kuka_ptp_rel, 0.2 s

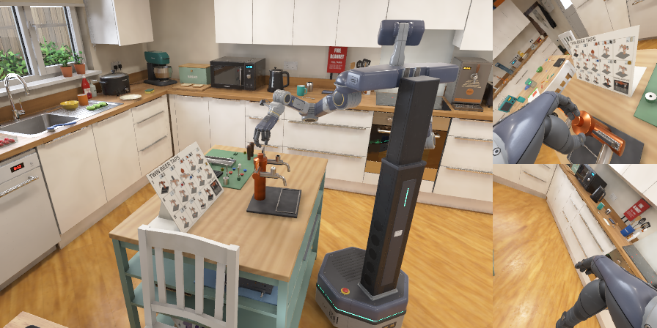R joints 95 24 -43 122 46 -105 -24, 330 -405 255, 0 0 -100, 100 0 0, 96, tips 15 -12 123, 21 106 124, 4 106 125, -13 107 122, -28 104 102. L joints 10 63 72 113 -70 -78 -2, 187 585 295, -2 0 -100, 38 -92 -1, 33, tips 15 -23 125, 23 -70 125, 6 -70 125, -10 -40 66, -21 -39 59. Torso joints 688. Base. Camera -1194 1184 877, 85 -32 -42, -35 -94 0

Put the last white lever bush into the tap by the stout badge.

L: PTP_REL {A1 -4.39, A2 -1.30, A3 0.29, A4 -3.46, A5 1.73, A6 1.27, A7 1.65}
